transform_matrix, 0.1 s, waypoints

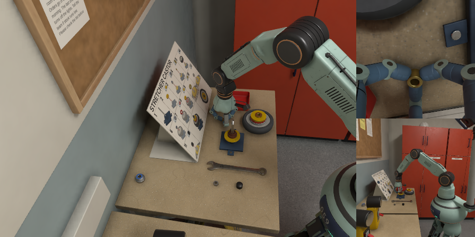R 305 -477 0, 0 -1 -100, 91 41 0, 13, tips 0 -15 132, 12 7 132, -12 7 132. Base. Camera 522 332 886, -2 -70 -71, -98 14 -11
matrix: -0.406 0.914 0.002 0.305 0.914 0.406 -0.007 -0.477 -0.007 -0.001 -1.000 0.000; gripper: 0.013; thumb: 0.000 -0.015 0.132; index: 0.012 0.007 0.132; middle: -0.012 0.007 0.132
base: 0.000 0.000 0.000

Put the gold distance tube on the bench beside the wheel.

matrix: -0.408 0.913 0.003 0.304 0.913 0.408 -0.008 -0.476 -0.008 0.000 -1.000 0.001; gripper: 0.036; thumb: 0.000 -0.026 0.132; index: 0.022 0.013 0.132; middle: -0.022 0.013 0.132
